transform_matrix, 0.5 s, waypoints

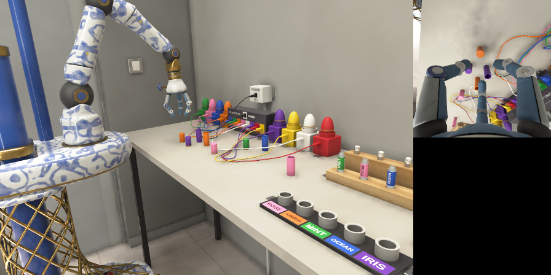R 466 33 135, 5 -1 -100, 100 -3 5, 48, tips 0 -32 147, 28 16 147, -28 16 147. Base. Camera -77 -1142 360, 48 84 -26, 86 -51 -7
matrix: 0.026 0.998 0.050 0.466 1.000 -0.026 -0.005 0.033 -0.004 0.050 -0.999 0.135; gripper: 0.048; thumb: 0.000 -0.032 0.147; index: 0.028 0.016 0.147; middle: -0.028 0.016 0.147
base: 0.000 0.000 0.000

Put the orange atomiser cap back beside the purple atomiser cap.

matrix: 0.026 0.988 0.149 0.476 1.000 -0.026 -0.005 0.034 -0.001 0.149 -0.989 0.223; thumb: 0.000 -0.033 0.147; index: 0.028 0.017 0.147; middle: -0.028 0.017 0.147
